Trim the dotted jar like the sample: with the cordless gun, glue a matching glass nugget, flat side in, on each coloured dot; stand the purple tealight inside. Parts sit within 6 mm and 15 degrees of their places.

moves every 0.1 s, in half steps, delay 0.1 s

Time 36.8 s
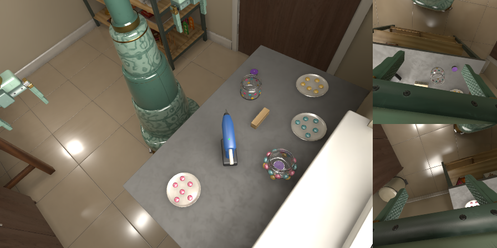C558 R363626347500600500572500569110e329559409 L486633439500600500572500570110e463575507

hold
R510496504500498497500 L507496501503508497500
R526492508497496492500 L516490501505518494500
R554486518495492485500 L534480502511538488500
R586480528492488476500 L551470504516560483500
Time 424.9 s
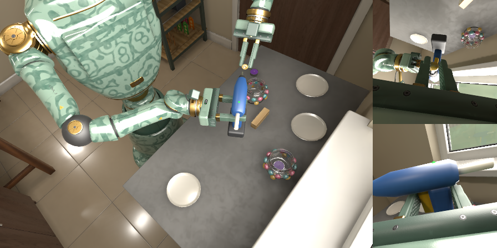C558 R523648350598500480480501402051e402634335 L527643388471570434592501461017e527632489

L525570570488486504500e421568565
L528582575491478503500e404578558
L529588581496472502500e397572551
L531592582503470499500e401558541
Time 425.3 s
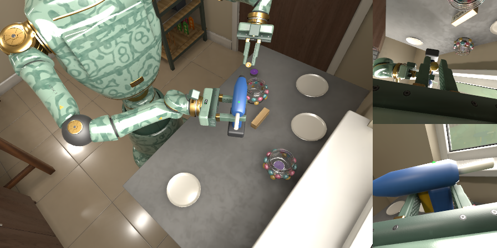C558 R523648350598500480480501402051e402634335 L532656402476563426595501470017e512644503

L529592581508468498500e412542532
L527588574514472497500e427530525
L522578566514476497500
L518556548511484498500
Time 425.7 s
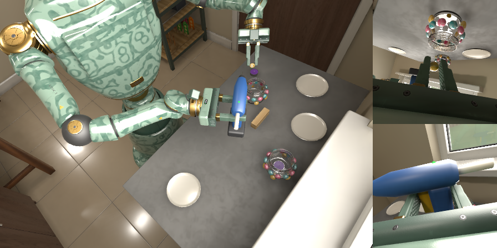C558 R523648350598500480480501402051e402634335 L539675418493566425600501491017e493654511

L510534531508490498500
L504516515
L499506504
hold
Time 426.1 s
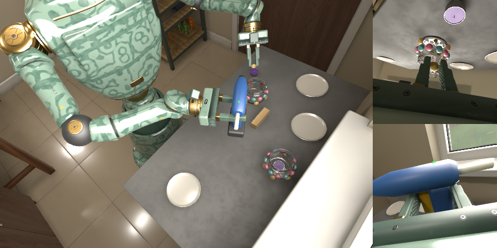C558 R523648350598500480480501402051e402634335 L542684426500570429600500499017e487656512

hold
hold
hold
L498512496
L498530492
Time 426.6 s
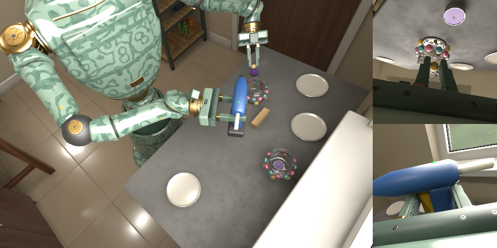C558 R523648350598500480480501402051e402634335 L542684426500570429600500499017e487656512

L496552488500498500500
L496566485e478534468
L496566478e482534463
L495558475e489528466
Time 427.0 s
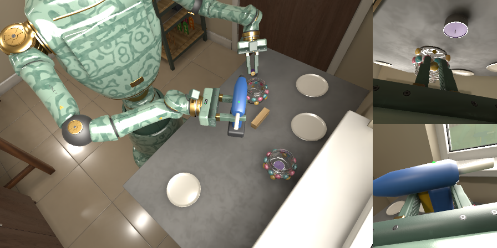C558 R523648350598500480480501402051e402634335 L541694423500570429600500500017e485661508

L497536476e496520473
L499516477
L500504483
L500500490
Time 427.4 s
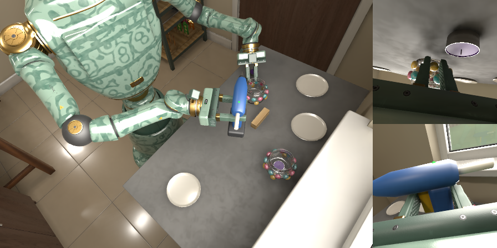C558 R523648350598500480480501402051e402634335 L541703418500570429600500500017e483665502

L500498493
L500498493
L499498494
L498498496500500500506
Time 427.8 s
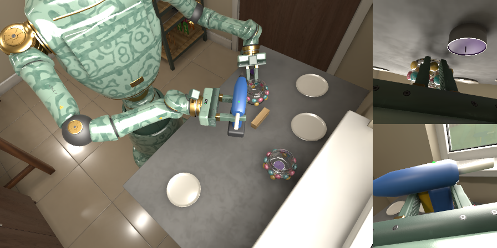C558 R523648350598500480480501402051e402634335 L541703416500571429600500500017e484666501

hold
L499498497
hold
hold
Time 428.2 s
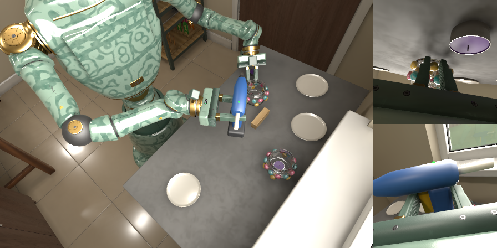C558 R523648350598500480480501402051e402634335 L541703415500571429600500500017e484666500

L498498499
hold
hold
L500498500
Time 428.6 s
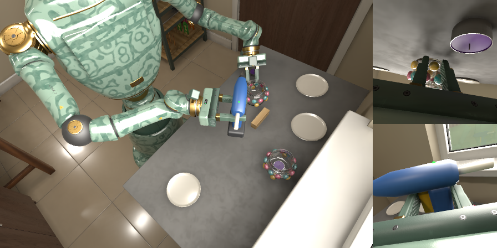C558 R523648350598500480480501402051e402634335 L541703415500571429600500500023e485666500

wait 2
L499500504
L499498509
L499496519
L499488526
L499468526503502499500
